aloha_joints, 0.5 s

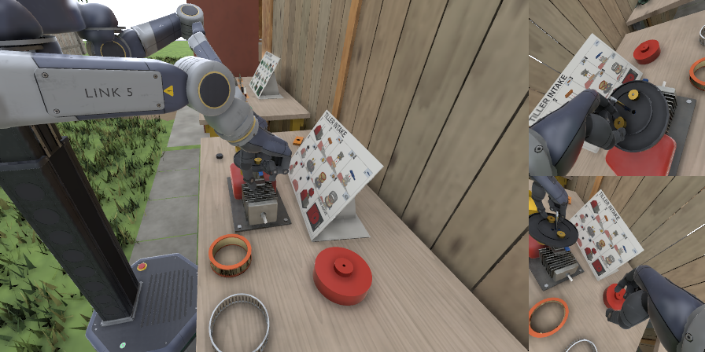R joints 81 101 -94 108 98 -46 2, 465 -292 323, 0 1 -100, 91 42 0, 22, tips 15 21 124, 15 72 126, 6 44 74, -10 40 66, -21 39 59. L joints 29 102 -120 99 65 -31 54, 504 45 220, -1 0 -100, -81 59 1, 8, tips 14 -31 123, 15 -64 125, 7 -44 70, -10 -40 62, -21 -40 56. Torso joints 632. Base. Camera 380 -688 606, 18 81 -56, 98 -21 1
[0.500, 1.784, -2.088, 1.727, 1.131, -0.535, 0.941, 0.09, 0.014, -0.031, 0.123, 0.015, -0.064, 0.125, 0.007, -0.044, 0.070, -0.010, -0.040, 0.062, -0.021, -0.040, 0.056, 1.409, 1.763, -1.636, 1.889, 1.716, -0.800, 0.038, 0.23, 0.015, 0.021, 0.124, 0.015, 0.072, 0.126, 0.006, 0.044, 0.074, -0.010, 0.040, 0.066, -0.021, 0.039, 0.059, 0.632, 0.000, 0.000, 0.000]

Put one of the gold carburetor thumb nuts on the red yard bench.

[0.237, 1.614, -1.923, 1.653, 0.950, -1.417, 1.963, 0.00, 0.018, -0.043, 0.120, 0.017, -0.053, 0.121, 0.007, -0.044, 0.064, -0.010, -0.041, 0.057, -0.021, -0.040, 0.052, 1.407, 1.761, -1.640, 1.888, 1.713, -0.797, 0.038, 0.23, 0.015, 0.022, 0.125, 0.015, 0.072, 0.126, 0.006, 0.044, 0.074, -0.010, 0.040, 0.066, -0.021, 0.039, 0.060, 0.633, 0.000, 0.000, 0.000]
